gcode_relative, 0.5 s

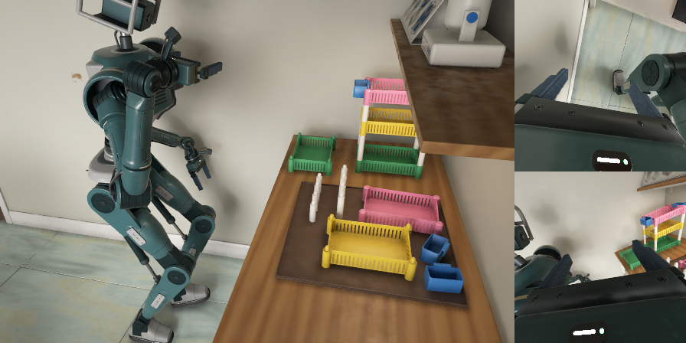R 317 -319 1302, 37 93 -7, 92 -37 -13, 110. L 166 331 560, 35 -11 -93, -17 -98 5, 110. Base. Camera 519 -1307 1554, -5 87 -50, 100 5 -2

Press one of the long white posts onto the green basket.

M100 (base) 124.1 -23.9 4.9
